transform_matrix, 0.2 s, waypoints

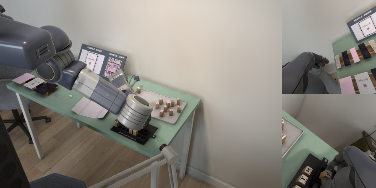R 300 -439 52, -1 0 -100, -26 -97 0, 4, tips 15 33 124, 16 59 125, 7 45 63, -11 43 56, -22 42 51. L 455 329 321, 0 0 -100, -100 0 0, 96, tips 15 12 123, 21 -106 124, 4 -106 125, -13 -107 122, -28 -104 102. Base. Camera -504 -684 801, 78 25 -57, 30 -95 0
right matrix: 0.966 -0.259 -0.007 0.300 -0.259 -0.966 0.001 -0.439 -0.007 0.001 -1.000 0.052; gripper: 0.004; thumb: 0.015 0.033 0.124; index: 0.016 0.059 0.125; middle: 0.007 0.045 0.063; ring: -0.011 0.043 0.056; little: -0.022 0.042 0.051
left matrix: 0.000 -1.000 -0.002 0.455 -1.000 0.000 -0.001 0.329 0.001 0.002 -1.000 0.321; gripper: 0.096; thumb: 0.015 0.012 0.123; index: 0.021 -0.106 0.124; middle: 0.004 -0.106 0.125; ring: -0.013 -0.107 0.122; little: -0.028 -0.104 0.102
base: 0.000 0.000 0.000

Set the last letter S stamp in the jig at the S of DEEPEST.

right matrix: 0.956 -0.292 -0.007 0.299 -0.292 -0.956 0.001 -0.439 -0.007 0.001 -1.000 0.047; gripper: 0.000; thumb: 0.017 0.044 0.121; index: 0.017 0.049 0.122; ring: -0.011 0.043 0.055
left matrix: 0.000 -1.000 -0.001 0.455 -1.000 0.000 -0.001 0.329 0.001 0.001 -1.000 0.322
